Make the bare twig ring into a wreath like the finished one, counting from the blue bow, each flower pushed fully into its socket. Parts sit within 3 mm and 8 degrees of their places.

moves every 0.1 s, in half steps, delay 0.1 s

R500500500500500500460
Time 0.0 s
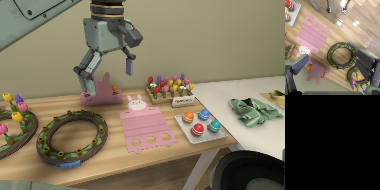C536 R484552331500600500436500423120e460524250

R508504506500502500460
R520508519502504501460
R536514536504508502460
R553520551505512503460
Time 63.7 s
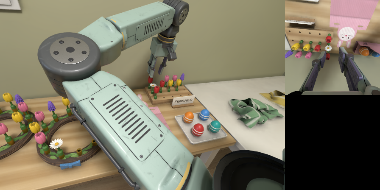C536 R525573398492597524406500467036e476534318

R581520558503508499500
R569526550503506499500
R552530539
R531530527
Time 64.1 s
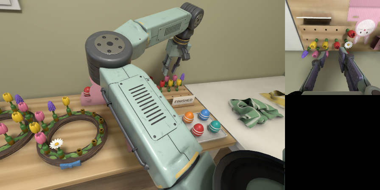C536 R541578409493597525404500473036e487536329

R517526515
R506516505
hold
hold
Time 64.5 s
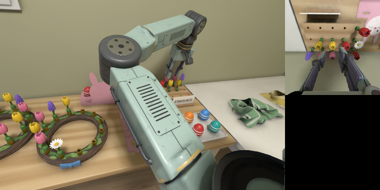C536 R545582412493597525404500473036e489538331

hold
R498512499
R498524499
R500538500
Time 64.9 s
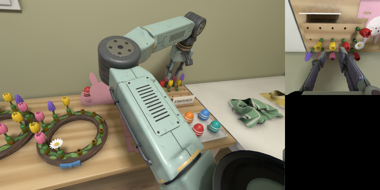C536 R545585412493596525404500473036e488539331

R500548500
R500548500e491530504
R500544500
R500532500
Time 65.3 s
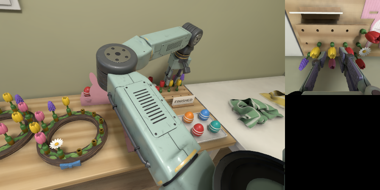C536 R545594412493596525404500473036e487544332

R500522500500500500485
R500512500
hold
hold
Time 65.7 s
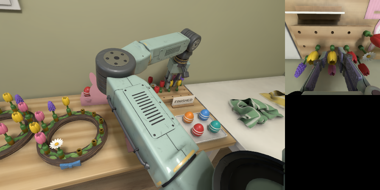C536 R545597412493596525404500473024e486546332

hold
R500484500
R500466500500500500496
R498440499
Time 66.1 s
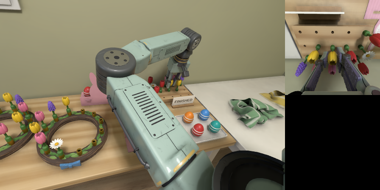C536 R545593412493596525404500473024e487544332

R494422495
R481410484
R466408474500498500500
R446418460500494500500
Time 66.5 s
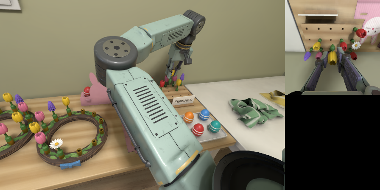C536 R541576409493596526404500472024e486536327

R433438451497488501500
R420460445497482501500
R411476440498474499500
R408492438500468500500
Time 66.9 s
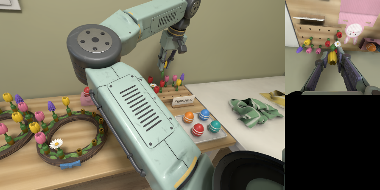C536 R525567398490597524408500461024e476531315

R408498443500464500500
R412502447497462501500
R419500453497464501500
R421500456499464502500
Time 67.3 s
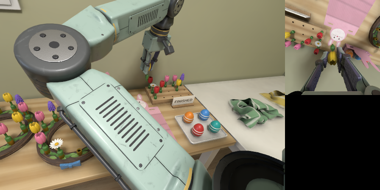C536 R507566386484597521421500438024e467529302

R422500459500462500500
R425502462498462499500
R422504463498462499500
R420506462500462500500
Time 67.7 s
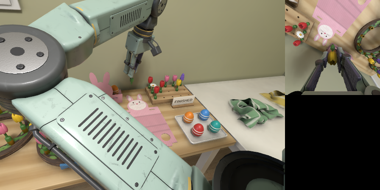C536 R491566378480597515441500419024e462528291

R419506464499464502500
R413508463499464502500
R407512462500464500500
R402520464500466500500
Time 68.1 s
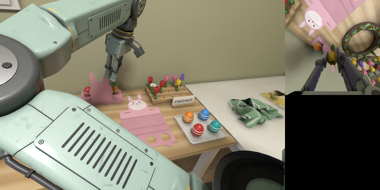C536 R470569369476597509467501406024e459529281

R399526465500470500500
R403536470499478502500
R411544473499484502500
R431554481500490500500
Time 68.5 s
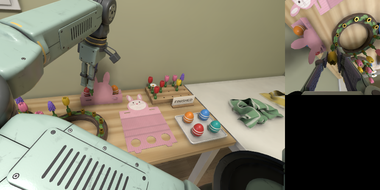C536 R453576364475597505481500402024e455533273

R454554488e482536482
R474548494
R490536497
R498520499
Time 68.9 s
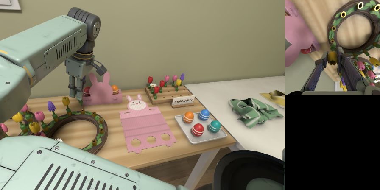C536 R446585362475597505483500402024e452539270

hold
R500500500
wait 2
R500508500
R502516501
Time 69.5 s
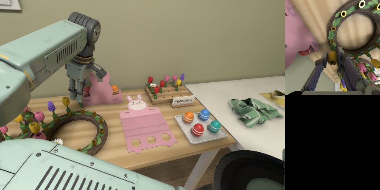C536 R446587362475597505482500402024e452540270

R500522500
R500524500
R500524500
R500522500
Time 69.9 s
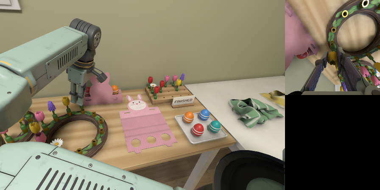C536 R446592362475597505482501402024e451542270

R500518500
R500514500
R500508500
hold
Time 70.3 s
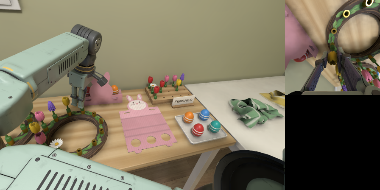C536 R446594362475597505482500402024e451543270

hold
R498504499500500500510
R498502499500500500509
R500500500
R502496501
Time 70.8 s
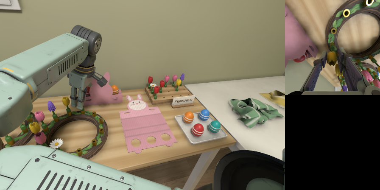C536 R446594362475597505482500402033e451543270

R500494500
R500490500
R500474500
R502454501
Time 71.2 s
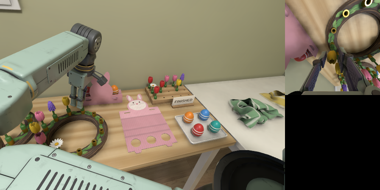C536 R446590362475597505482501402033e451542270

R513432502
R529418505
R557426515500504500500
R582446523500508500500
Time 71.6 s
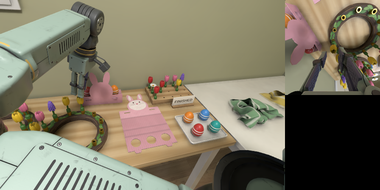C536 R454575364475597506481501402033e454534272

R601466530497514501500
R604478534497518501500
R608490538500524500500
R604496538501528498500
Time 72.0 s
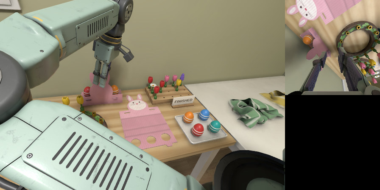C536 R477571372475596509466500406033e459530282

R603498540501532498500
R603500545500534500500
R603502549500538500500
R596502550500538500500
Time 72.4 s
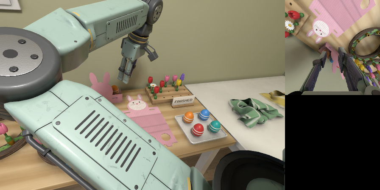C536 R495571380477596513447499415033e464529295

R595500552501538498500
R592500553501536498500
R593502555501538498500
R596504559500538500500
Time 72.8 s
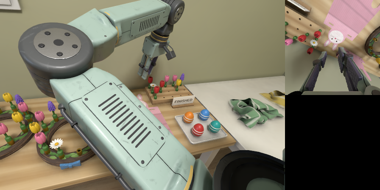C536 R515571391483597519426500433033e471530309

R593504560500536500500
R593502564501536498500
R589506564503532499500
R589508567503530499500
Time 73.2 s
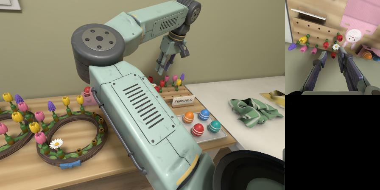C536 R534572404488597522411500454033e483532323

R591510572502526501500
R587512572500522500500
R582516572500518500500
R575520569503512499500
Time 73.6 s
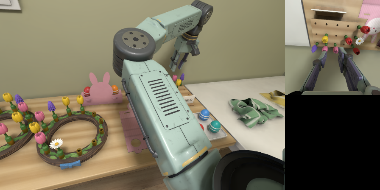C536 R553575419492597523405499469033e501535337

R564524559503508499500
R551528550
R530528533
R515526519503500499500
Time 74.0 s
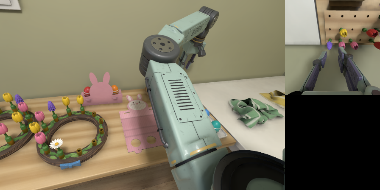C536 R564580429493597524404500473033e515539343

R504516509
hold
hold
hold
R498512499
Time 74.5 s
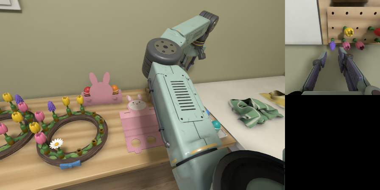C536 R565582430493597525404500473033e516541344

R498526499
R498544499
R500552500
R500552500
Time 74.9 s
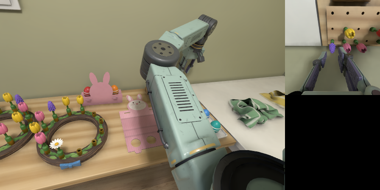C536 R564589430493597525404500473033e513544344

R500544500
R500536500
R500522500500500500486
R500512500
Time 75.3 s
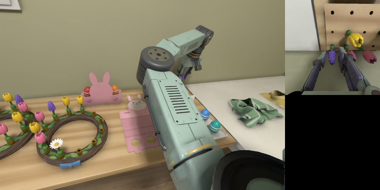C536 R564597430493597525404500473033e512547345

hold
R500502500
hold
hold
